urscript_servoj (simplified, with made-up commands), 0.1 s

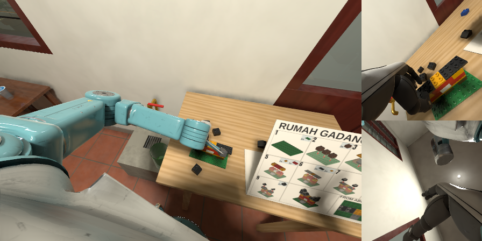R joints -11 15 23 140 -30 40 30, 377 -242 430, 90 21 38, -43 54 72, 96, tips 15 -12 123, 21 106 124, 4 106 125. L joints 62 32 -84 119 20 -94 92, 447 103 80, 0 0 -100, -99 -16 0, 14, tips 18 -26 110, 17 -67 109, 6 -44 74. Torso joints 280. Base. Head 29 52. Camera 145 36 587, 55 30 -78, 48 -88 0
right: servoj([-0.1906, 0.2569, 0.3939, 2.4433, -0.5190, 0.6927, 0.5218])
right: rq_move(0)
right: set_thumb([0.015, -0.012, 0.123])
right: set_index([0.021, 0.106, 0.124])
right: set_middle([0.004, 0.106, 0.125])
left: servoj([1.0849, 0.5633, -1.4702, 2.0844, 0.3406, -1.6436, 1.6002])
left: rq_move(218)
left: set_thumb([0.018, -0.026, 0.110])
left: set_index([0.017, -0.067, 0.109])
left: set_middle([0.006, -0.044, 0.074])
set_torso([0.280])
set_base([0.000, 0.000, 0.0000])
set_head([0.5001, 0.8993])

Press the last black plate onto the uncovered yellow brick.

right: servoj([-0.1912, 0.2564, 0.3934, 2.4426, -0.5191, 0.6937, 0.5211])
left: servoj([1.1092, 0.5609, -1.4404, 2.1171, 0.3778, -1.6895, 1.5873])
left: rq_move(224)
left: set_thumb([0.017, -0.028, 0.107])
left: set_index([0.018, -0.065, 0.108])
left: set_middle([0.006, -0.043, 0.074])
set_base([0.000, 0.000, 0.0001])
